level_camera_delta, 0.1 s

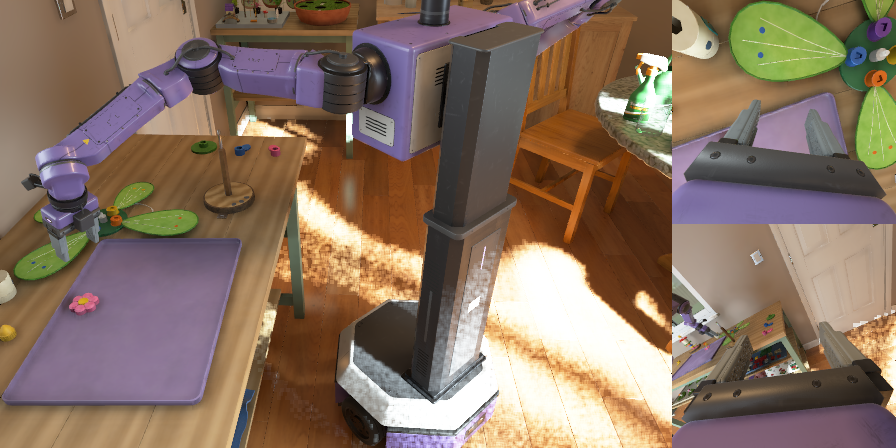R 314 515 1562, -99 7 10, 12 29 95, 94. L -558 658 860, -22 97 14, 51 -1 86, 63. Base. Camera 1507, -1 58 81, 100 1 0

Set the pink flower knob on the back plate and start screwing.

R500500500 L527503426490501483500 B500500500
